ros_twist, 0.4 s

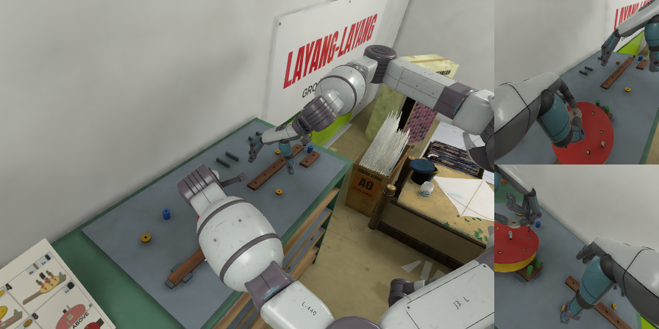R 714 -19 1009, 0 0 -100, 100 -5 0, 119, tips 21 -14 151, 34 130 153, 9 130 155. L 789 198 980, -25 -26 -93, -72 70 0, 12, tips 25 -34 134, 26 -78 136, 9 -56 79. Base. Camera 499 808 1677, 27 -73 -63, -92 -39 7

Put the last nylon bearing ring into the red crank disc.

right_twist: {linear: {x: 0.000, y: 0.000, z: 0.000}, angular: {x: 0.00, y: 0.00, z: 0.00}}
right_gripper: {position: 0.119}
right_thumb: {thumb_x: 0.000, thumb_y: 0.000, thumb_z: 0.000}
right_index: {index_x: 0.000, index_y: 0.000, index_z: 0.000}
right_middle: {middle_x: 0.000, middle_y: 0.000, middle_z: 0.000}
left_twist: {linear: {x: -0.015, y: 0.004, z: -0.039}, angular: {x: 0.00, y: 0.01, z: 0.00}}
left_gripper: {position: 0.009}
left_thumb: {thumb_x: 0.002, thumb_y: 0.007, thumb_z: 0.003}
left_index: {index_x: 0.000, index_y: -0.005, index_z: 0.003}
left_middle: {middle_x: 0.000, middle_y: 0.000, middle_z: 0.004}
cmd_vel: {linear: {x: 0.000, y: 0.000}, angular: {z: 0.000}}
